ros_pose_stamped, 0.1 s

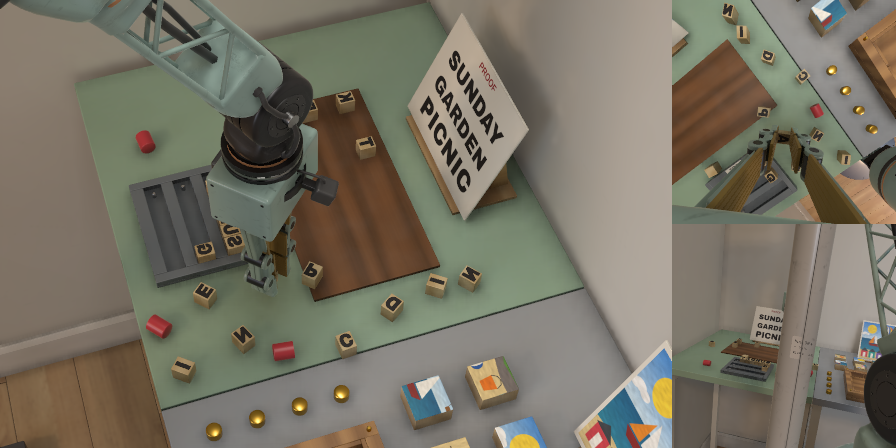R 592 267 74, 0 1 -100, -72 -70 -1, 23. Camera 397 -495 1274, 20 55 -81, 94 -33 1
pose: {position: {x: 0.5921, y: 0.2674, z: 0.0744}, orientation: {x: -0.921, y: 0.388, z: -0.001, w: 0.005}}
gripper: {position: 0.0226}

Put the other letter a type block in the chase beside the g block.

pose: {position: {x: 0.5821, y: 0.2861, z: 0.0844}, orientation: {x: -0.975, y: 0.222, z: 0.000, w: 0.005}}
gripper: {position: 0.0119}
